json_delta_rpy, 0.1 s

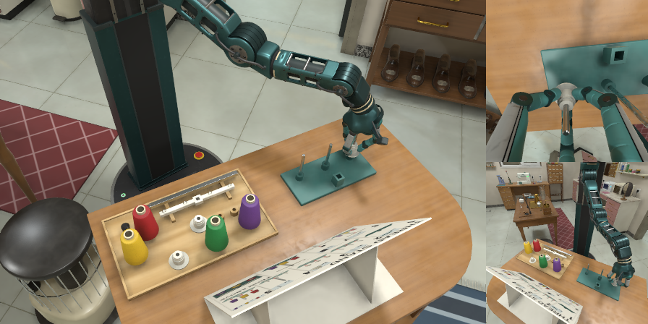R 617 308 61, -2 0 -100, -70 -71 1, 21, tips 0 -19 151, 15 9 152, -17 10 152. Camera 1064 -415 950, -50 38 -77, 59 81 1

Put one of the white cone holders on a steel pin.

{"arm": {"position": {"x": 0.3, "y": 0.3, "z": -2.2}, "grip": 0.05, "thumb": {"thumb_x": 0.0, "thumb_y": -7.0, "thumb_z": 3.0}, "index": {"index_x": 10.0, "index_y": 4.0, "index_z": 5.0}, "middle": {"middle_x": -10.0, "middle_y": 6.0, "middle_z": 6.0}}}
